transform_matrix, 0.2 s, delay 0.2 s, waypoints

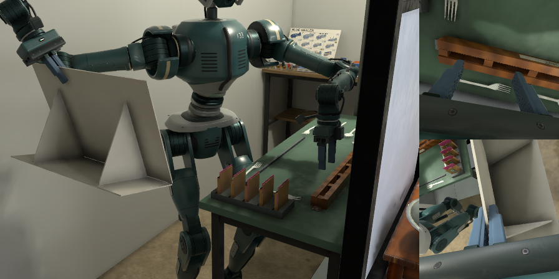R 259 -557 392, 37 46 -81, 47 -84 -26, 3. L 514 143 102, 12 -3 -99, -47 88 -9, 72. Base. Camera 1429 -716 623, -84 42 -34, 45 89 -1
right matrix: 0.801 0.475 0.365 0.259 0.290 -0.841 0.458 -0.557 0.524 -0.260 -0.811 0.392; gripper: 0.003
left matrix: -0.872 -0.475 0.122 0.514 -0.481 0.876 -0.033 0.143 -0.091 -0.088 -0.992 0.102; gripper: 0.072
base: 0.000 0.000 0.000

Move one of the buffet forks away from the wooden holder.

right matrix: 0.802 0.476 0.360 0.259 0.288 -0.837 0.465 -0.557 0.523 -0.269 -0.809 0.393; gripper: 0.000
left matrix: -0.689 -0.715 0.122 0.532 -0.723 0.690 -0.038 0.153 -0.057 -0.115 -0.992 0.097; gripper: 0.051
base: 0.000 0.000 0.001
